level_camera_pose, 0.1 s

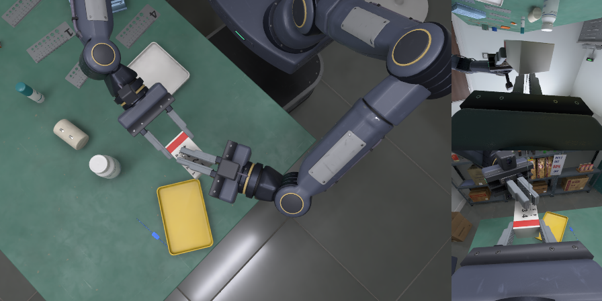R -106 775 141, 63 42 -65, -72 0 -69, 50. L -86 736 107, -94 10 33, -34 0 -94, 10. Camera 951, -1 99 16, 100 1 0
R474694285563542435428500431050 L479684277406510533466500406010

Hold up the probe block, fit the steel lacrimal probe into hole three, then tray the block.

R473694285563542434428500431040 L478684277406510533466499406024
